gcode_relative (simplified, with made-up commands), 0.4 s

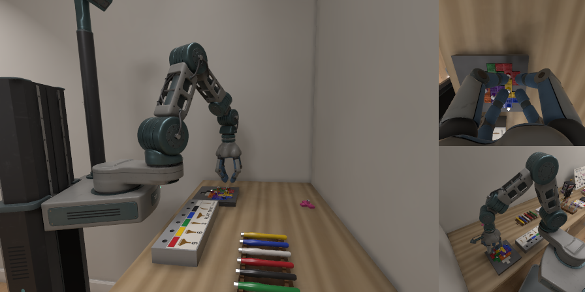R 457 183 77, 0 0 -100, 45 -89 0, 25, tips 0 -22 157, 22 0 157, 0 22 157, -22 0 157. Base. Camera 291 -712 340, 14 98 -13, 99 -14 -3

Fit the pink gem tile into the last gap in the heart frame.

G91 G1 X69.7 Y-44.3 Z6.0 A0.2 B-0.1 C4.5 S25.0
